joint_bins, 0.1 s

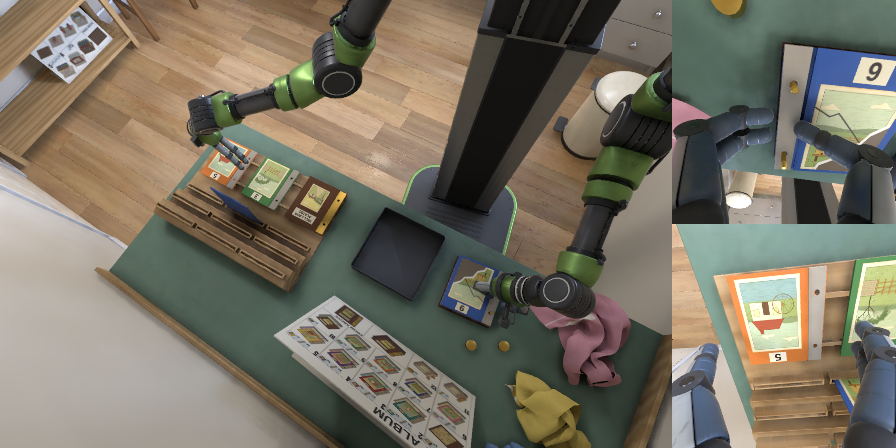R joints 64 21 59 -28 -50 -133, 289 -741 80, 0 1 -100, 16 99 1, 126, tips 0 -82 141, 12 81 142, -12 81 142. L joints -5 -2 78 41 -80 82, 428 121 24, 0 0 -100, -7 -100 0, 20, tips 0 18 129, 12 -19 131, -12 -19 130. Torso joints 795. Base. Camera 677 -95 1011, -29 -23 -93, -36 92 -12

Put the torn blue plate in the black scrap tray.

128 128 128 128 128 128 255 128 128 128 128 128 128 128 128 128 128 128 128 128 128 128 46 128 129 129 128 128 128 128 128 128 128 128 128 128
